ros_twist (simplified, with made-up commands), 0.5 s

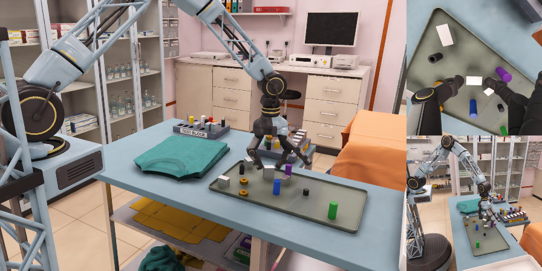R 612 -440 65, 2 -4 -100, 52 -85 4, 43, tips 0 -34 176, 30 125 157, 0 32 178, -30 125 157. Base. Camera -392 -756 537, 81 47 -34, 50 -86 0

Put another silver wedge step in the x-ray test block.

twist: {linear: {x: 0.000, y: 0.000, z: -0.006}, angular: {x: 0.00, y: 0.00, z: 0.00}}
gripper: {position: 0.017}
thumb: {thumb_x: 0.000, thumb_y: 0.023, thumb_z: -0.006}
index: {index_x: 0.000, index_y: -0.006, index_z: 0.006}
middle: {middle_x: 0.000, middle_y: -0.032, middle_z: -0.007}
ring: {ring_x: 0.000, ring_y: -0.010, ring_z: 0.008}
cmd_vel: {linear: {x: 0.000, y: 0.000}, angular: {z: 0.000}}
